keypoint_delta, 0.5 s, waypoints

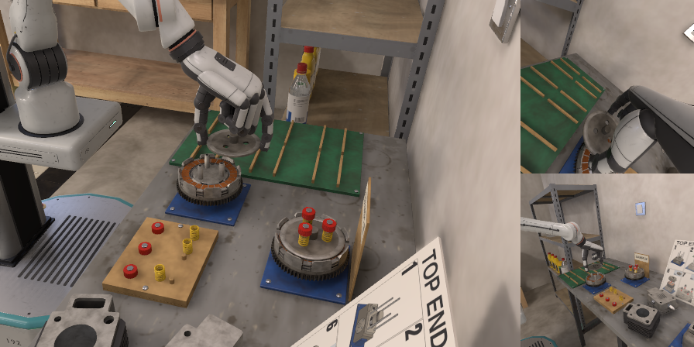R -27 452 790, 1 100 0, 99 -1 -12, 70, tips 21 4 177, 21 127 178, 9 64 89, -14 61 80, -31 59 72. Camera 1374, 3 56 83, 100 -5 0

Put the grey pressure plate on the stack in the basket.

R458510462513498504480501494t501518501i501483501m500500500r500500500l501500500
